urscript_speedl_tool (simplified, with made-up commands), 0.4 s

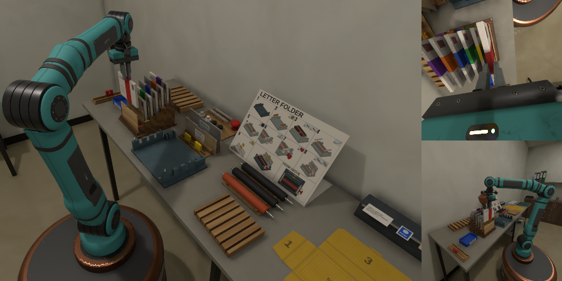R -336 536 1160, 0 100 -1, -78 0 -63, 10. Camera 802, 4 59 80, 100 -6 0

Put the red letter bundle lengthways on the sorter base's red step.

speedl(in_tool([-0.001, -0.005, 0.035, 0.00, 0.00, 0.00]), a=5)
rq_move(255)
